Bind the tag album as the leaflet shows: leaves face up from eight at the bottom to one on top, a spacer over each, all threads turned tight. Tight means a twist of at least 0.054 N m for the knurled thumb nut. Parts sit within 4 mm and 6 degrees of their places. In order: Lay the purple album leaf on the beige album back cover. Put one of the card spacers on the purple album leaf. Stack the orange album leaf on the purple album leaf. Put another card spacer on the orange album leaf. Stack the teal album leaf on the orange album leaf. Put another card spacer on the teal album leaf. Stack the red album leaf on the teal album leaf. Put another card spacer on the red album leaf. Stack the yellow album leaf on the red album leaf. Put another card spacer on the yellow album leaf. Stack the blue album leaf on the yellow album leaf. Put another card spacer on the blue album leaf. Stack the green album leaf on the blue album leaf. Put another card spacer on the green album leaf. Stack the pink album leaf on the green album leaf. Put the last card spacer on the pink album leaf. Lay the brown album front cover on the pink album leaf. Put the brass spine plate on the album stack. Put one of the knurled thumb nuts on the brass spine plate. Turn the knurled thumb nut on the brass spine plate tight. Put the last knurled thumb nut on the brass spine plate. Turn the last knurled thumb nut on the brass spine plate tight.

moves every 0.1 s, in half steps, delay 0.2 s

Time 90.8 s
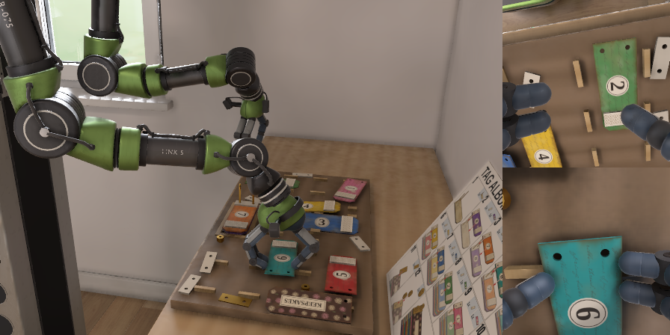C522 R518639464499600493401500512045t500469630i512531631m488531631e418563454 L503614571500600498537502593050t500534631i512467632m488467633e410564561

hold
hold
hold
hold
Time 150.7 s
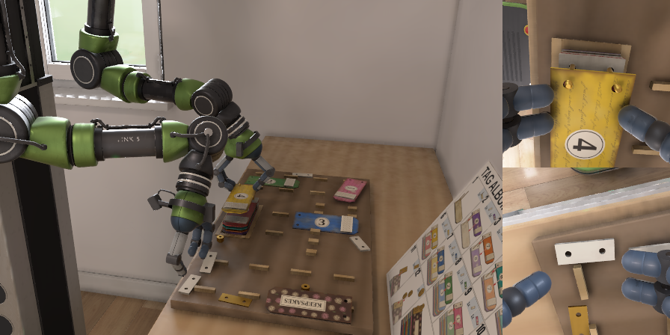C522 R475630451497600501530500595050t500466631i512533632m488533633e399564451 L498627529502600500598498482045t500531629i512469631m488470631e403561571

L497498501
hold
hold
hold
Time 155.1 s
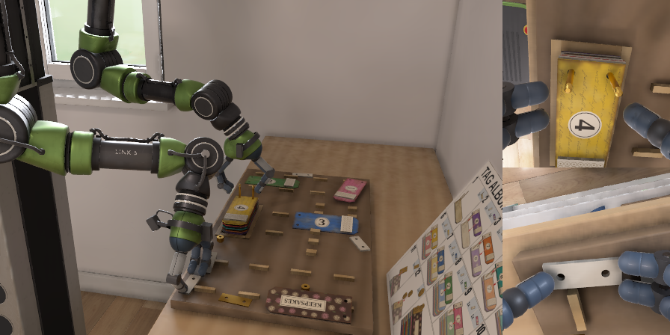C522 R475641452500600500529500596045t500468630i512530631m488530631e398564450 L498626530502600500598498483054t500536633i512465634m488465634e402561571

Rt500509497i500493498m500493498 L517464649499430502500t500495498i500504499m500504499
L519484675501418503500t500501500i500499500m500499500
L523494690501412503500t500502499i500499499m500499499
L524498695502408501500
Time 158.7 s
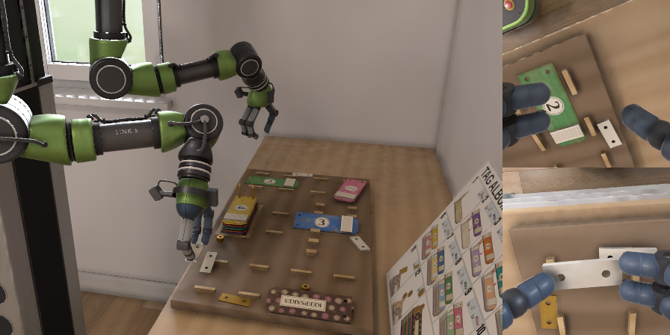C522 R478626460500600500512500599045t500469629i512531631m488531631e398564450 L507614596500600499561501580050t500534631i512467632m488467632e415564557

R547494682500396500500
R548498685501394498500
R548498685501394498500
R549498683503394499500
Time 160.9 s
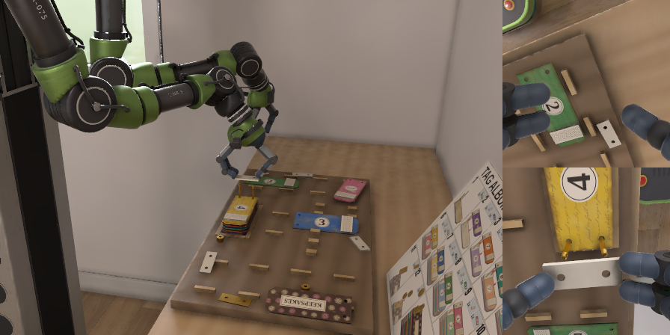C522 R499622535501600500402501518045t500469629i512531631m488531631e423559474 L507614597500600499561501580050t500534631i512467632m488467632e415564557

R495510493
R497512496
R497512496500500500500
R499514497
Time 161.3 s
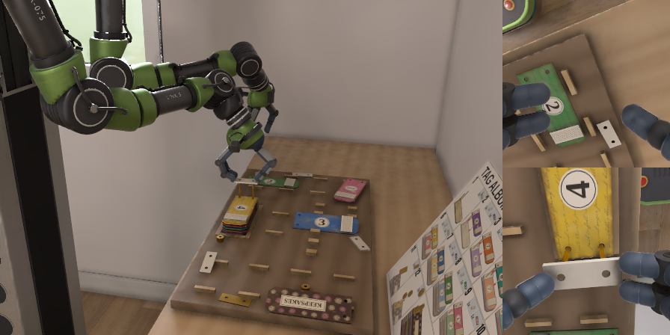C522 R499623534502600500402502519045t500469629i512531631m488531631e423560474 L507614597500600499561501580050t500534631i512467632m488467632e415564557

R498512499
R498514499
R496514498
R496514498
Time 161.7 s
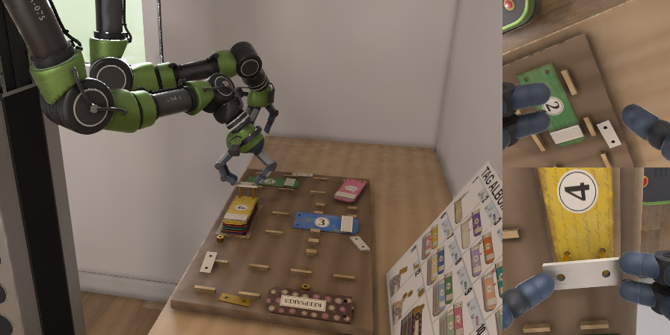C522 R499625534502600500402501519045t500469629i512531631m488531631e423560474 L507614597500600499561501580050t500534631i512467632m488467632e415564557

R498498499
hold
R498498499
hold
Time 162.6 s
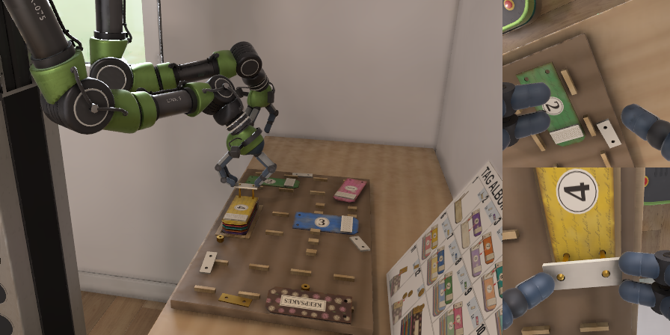C522 R499626534502600500402502519045t500469629i512531630m488531631e423560474 L507614597500600499561501580050t500534631i512467632m488467632e415564557

R496496498
hold
R497500496
R497506496
R499510497
R498512499
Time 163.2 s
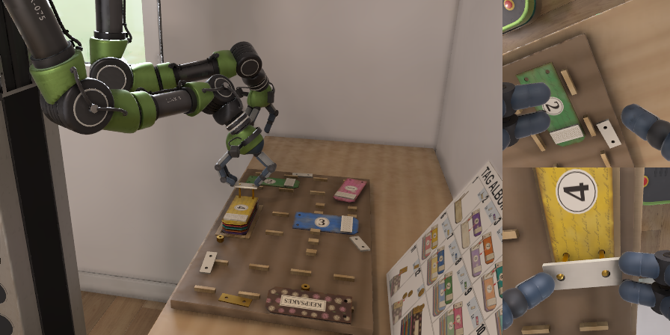C522 R499626534502600500402502519045t500469629i512531630m488531631e423560474 L507614597500600499561501580050t500534631i512467632m488467632e415564557

R498512499
R498512499
R498512499
R498512499
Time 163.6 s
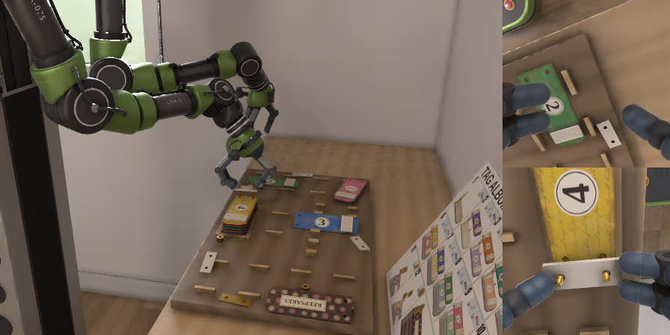C522 R499628534502600500402501519045t500469629i512531630m488531631e423560474 L507614597500600499561501580050t500534631i512467632m488467632e415564557

R498512499
R498512499
R496512498
R496514498
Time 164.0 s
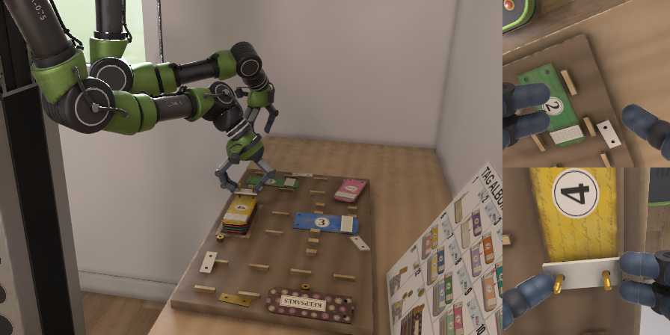C522 R499630534502600500402501519045t500469629i512531630m488531631e423559474 L507614597500600499561501580050t500534631i512467632m488467632e415564557

R498514499
R498512499
R498508499
hold
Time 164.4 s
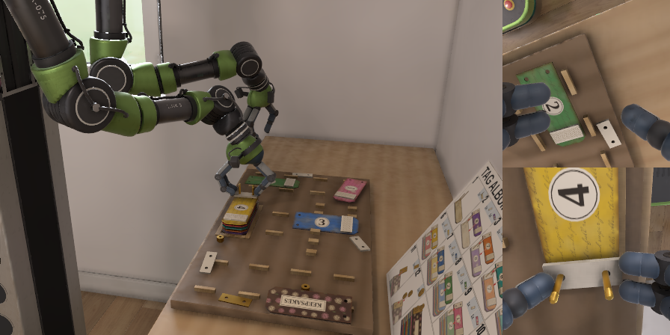C522 R499632534502600500402502519045t500469629i512531630m488531631e424559474 L507614597500600499561501580050t500534631i512467632m488467632e415564557

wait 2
R498500499t500513495i500490497m500490496
R498502499t500505498i500496499m500496499
R498500499t500499500i500501500m500501500
R498498499t500498501i500502501m500502501
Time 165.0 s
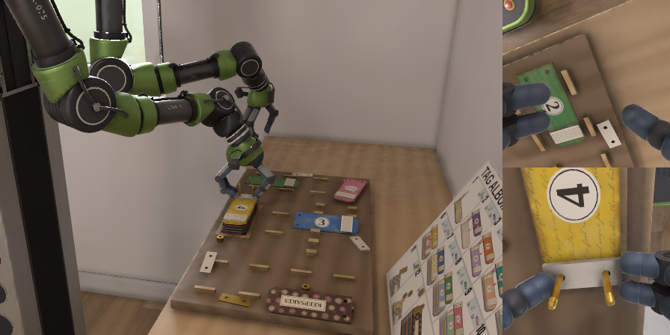C522 R499633534502600500402502519045t500469629i512531630m488531631e424559475 L507614597500600499561501580050t500534631i512467632m488467632e415564557

R498494499t500496503i500504504m500504503
R498490499t500496504
R496478498
R497462496t500499501m500501501 L499498497
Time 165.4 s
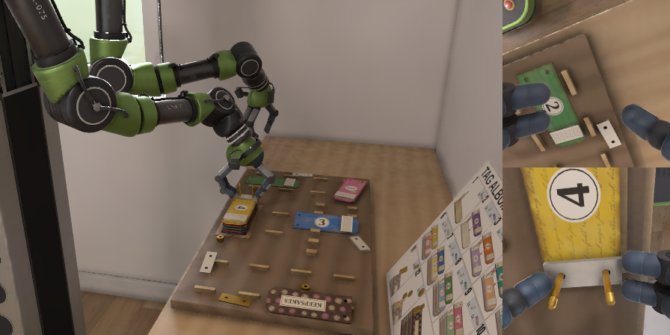C522 R499633534502600500402501519051t500466631i512534633m488533633e424559475 L507614597500600499561501580050t500534631i512467632m488467632e415564557

R496432491500502500500 L502498488500498500500
R493406478500506500500m500499500 L506498471500496500500
R486404445500518500500t500503499i500498499m500497499 L515498438504490500500
R477418407500532500500t500501499i500499500m500499500 L526498403508486497500
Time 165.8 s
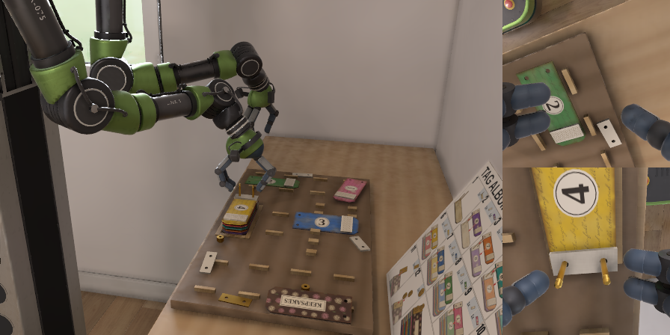C522 R499627534502600500402502520054t500464633i512535634m488535634e423560474 L508614596500600499560501580050t500534631i512467632m488467632e415564557

R468448362501548503500t500503499i500498499m500498499 L537498364513480498500
R459472328501560503500t500506498i500496499m500496499 L546498334513474496500
R455488305499566502500t500500499i500500499m500500499 L552500318516472495500
R453496297499570502500i500501499 L554504310515470492500
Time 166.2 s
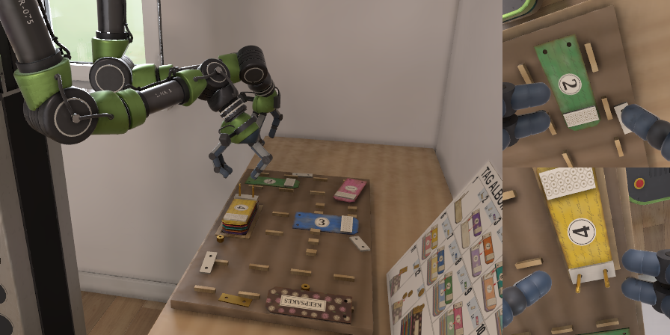C522 R496615519502600501407501536049t500467632i512533634m488533633e418562466 L512614581500600504554497584050t500534631i512467632m488467632e415564559

R451500292499572502500 L554516307515470492500
R449500295499572502500 L554530307515470492500
R452500308497568501500t500499500 L554548307515470492500
R457500328497562501500 L553560309515470492500
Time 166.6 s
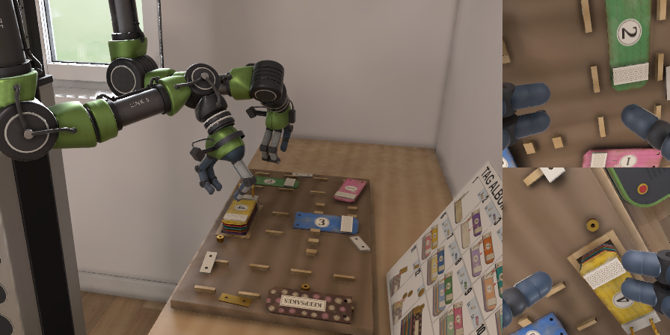C522 R489614489501600501426500567050t500466631i512533633m488533633e405564453 L520616553502599513540487591050t500534631i512467632m488467632e428564559

R468500368497548501500 L547564324513472493500
R476500408497532501500 L542558346511476492500
R486500450497518501500 L531544385507482495500
L519528424505488496500
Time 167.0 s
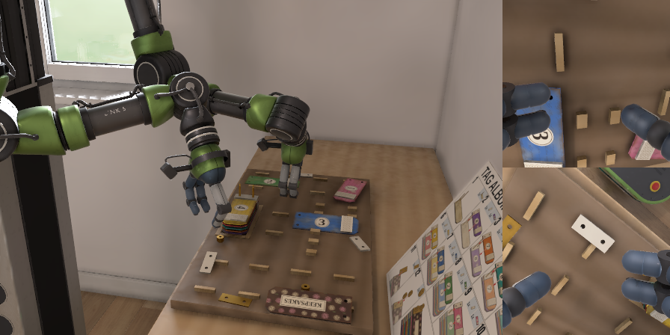C522 R483614464501600501450499586050t500466631i512533632m488533633e394564448 L529625524504597522524478594050t500534631i512467632m488467632e449560544

L507514461
hold
L498502495
hold
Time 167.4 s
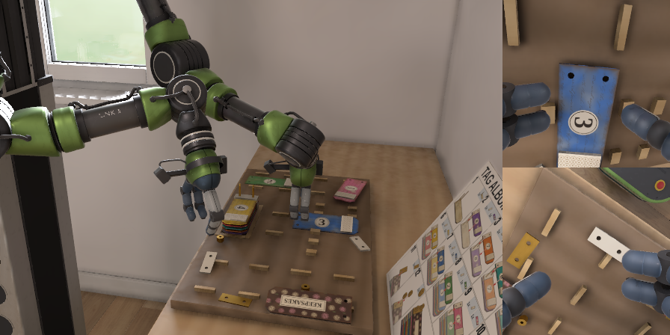C522 R481614459500600500454500589050t500466631i512533632m488533633e391564448 L532630512504597526517474595050t500534631i512467632m488467632e461552531

hold
R500500500
hold
hold
L496498503
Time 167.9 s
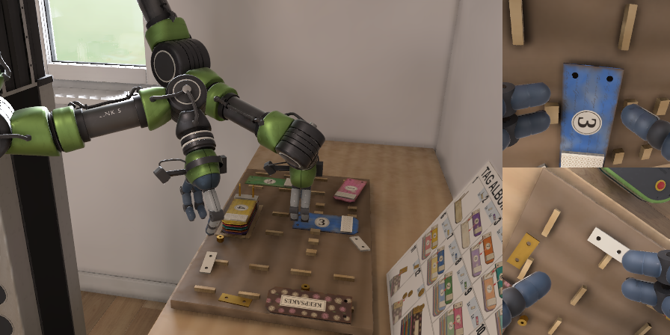C522 R481614459500600500454500589050t500466631i512533632m488533633e391564448 L532630511505597525517475595050t500534631i512467632m488467632e462551530

L495498504
R499500502
hold
L499498502
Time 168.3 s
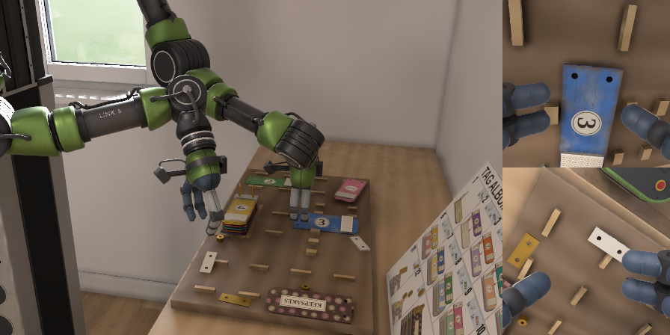C522 R481614459500600500454500589050t500466631i512533632m488533633e391564448 L532630511505597525517475595050t500534631i512467632m488467632e462551530

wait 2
L499502502501500498500
L498508504503500499500
L499522506505500498500
L501534512507502499500
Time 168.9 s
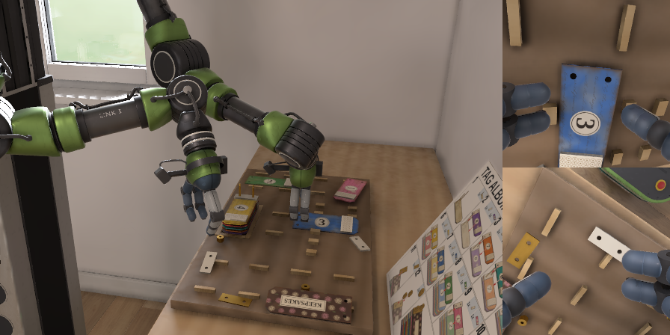C522 R482614459500600500454500589050t500466631i512533632m488533633e392564448 L532630512505597525517474595050t500534631i512467632m488467632e462552531

L502544514
L502544514
L501536512
L499526511
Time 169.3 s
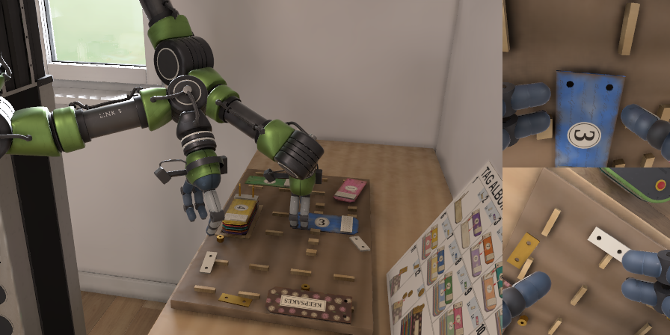C522 R482614459500600500454500589050t500466631i512533632m488533633e392564448 L532635513505596528518471594050t500534631i512467632m488467632e464550529

L499514506
hold
hold
Lt500496499i500504499m500504499
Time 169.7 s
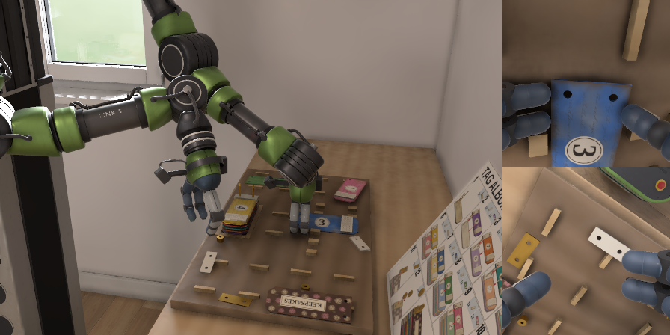C522 R482614459500600500454500589050t500466631i512533632m488533633e391564448 L533639514505596528518471594050t500534631i512467632m488467632e467548527

Lt500495499i500505499m500505499
R499498502 Lt500496499
Lt500499499i500501500m500501500
Lt500495498i500503499m500502499
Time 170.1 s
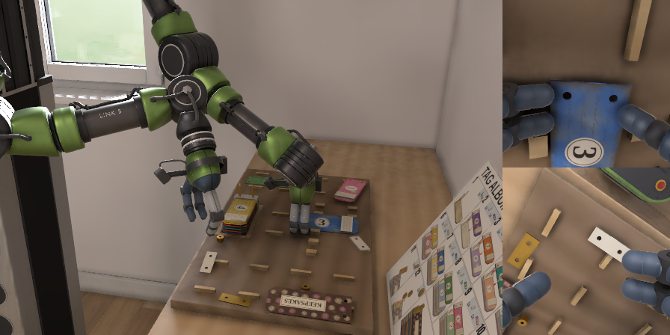C522 R482614459500600500454500589050t500466631i512533632m488533633e392564448 L533640514505596528518471594045t500531630i512470631m488470631e467547527

Lt500492497i500505499m500504499
Lt500491496i500506498m500506498
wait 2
Li500507498
hold
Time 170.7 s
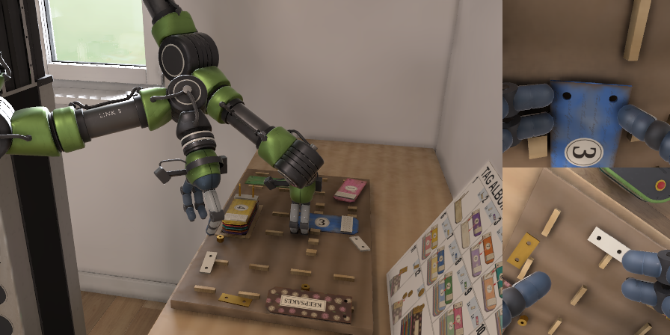C522 R482614459500600500454500589050t500466631i512533632m488533633e391564448 L533640514505596528518471594045t500531630i512469631m488469631e467547527

hold
L497498501t500487495i500510497m500510497
L497496501t500484493i500512496m500512496
L497492501498500499500
L498486499
L498478499
L497468501500502500500
L488446505498514504500
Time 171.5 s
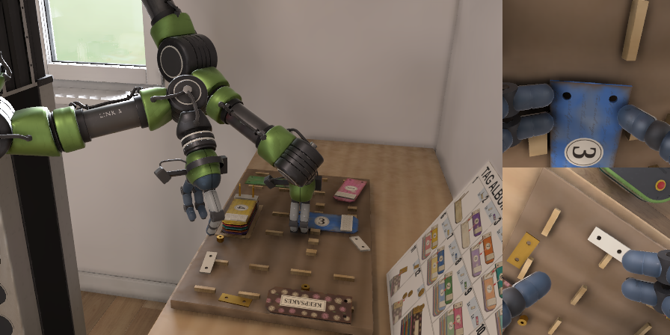C522 R482614459500600500454500589050t500466631i512533632m488533633e391564448 L533639514505596528518472594045t500531630i512469631m488469631e466548528

L477424510496528507500
L458416521493550514500
L437418530490574519500
R498502504500504500500 L421434540488596523500
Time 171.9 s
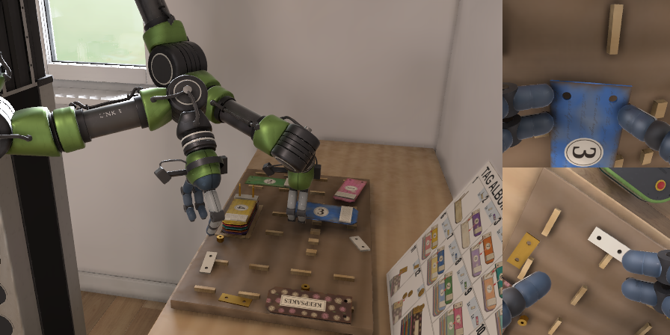C522 R482614459500600500454500589050t500466631i512533632m488533633e391564448 L531631515505596526526474593045t500531630i512469631m488469631e460553532

R499510506502510501500 L408454547485614524500
R500524513504528500500 L402474550484624521500
R501546523510552503500 L400486549484630518500
R501562532512572506500 L401492547484628514500
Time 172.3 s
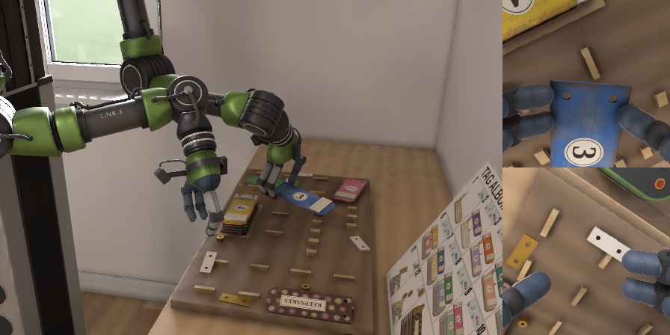C522 R482615459500600501457499590050t500466631i512533632m488533633e392564448 L519621520503599516570486570045t500531630i512469631m488469631e439562548

R503572538513584509500 L406496546482624509500
R502566535513578509500 L421500538484606505500
R500550525510560507500 L440506528487578500500
R499530515506540505500 L462508516492550498500
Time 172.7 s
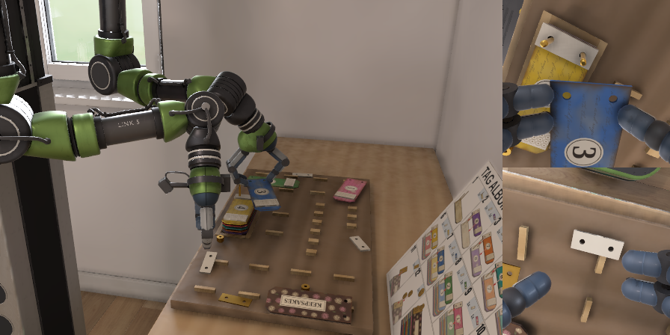C522 R482624465499600508492492599050t500466631i512533632m488533633e398564450 L504621527501600505599499510045t500531630i512469631m488469631e415564566

hold
R498506504
L495502502498504499500
L497500501
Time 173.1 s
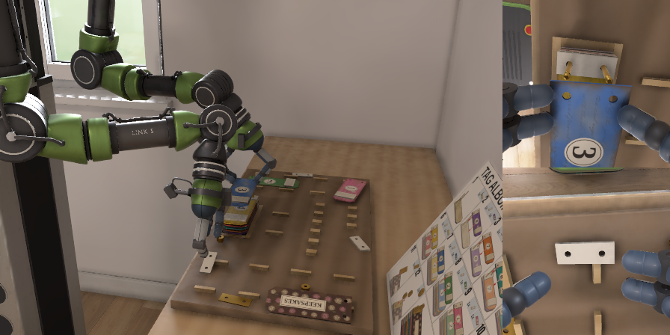C522 R482629467498599511515489598050t500466631i512533632m488533633e404565452 L498622530502600500598498482045t500531630i512469631m488469631e403562570

hold
hold
L498500504
L499502506
L497504510
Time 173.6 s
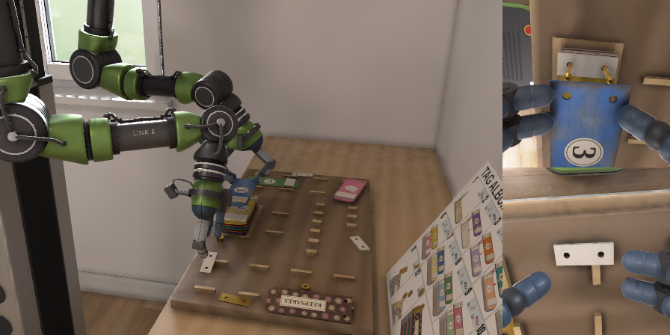C522 R482630467498599512515489598050t500466631i512533632m488533633e404565452 L498622530502600499598498481045t500531630i512469631m488469631e402561571

L499506511
L497506510
L499508506
L498508504
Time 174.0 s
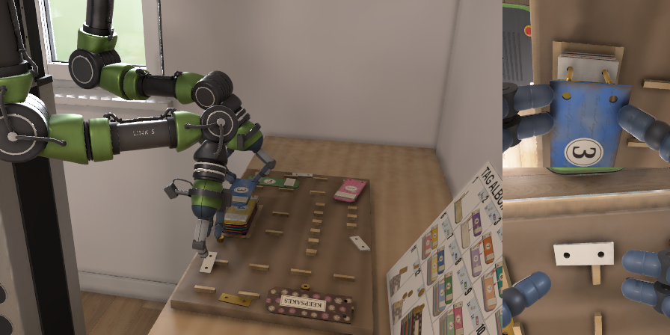C522 R482630467498599512515489598050t500466631i512533632m488533633e404565452 L498623531502600499598498481045t500531630i512469631m488469631e401561570

L497512501
L497512501
L498514499
L498514499
